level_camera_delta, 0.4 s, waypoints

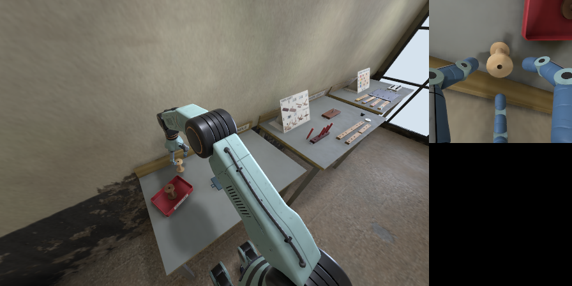R -209 606 536, -1 100 0, -92 -1 -39, 67, tips 0 -41 146, 36 21 147, -36 21 147. Base. Head -32 43. Camera 735, 0 68 73, 100 0 0

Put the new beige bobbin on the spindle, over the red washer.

R499505501500500500499t500501500i499499500m501499500 B500500500 E500500
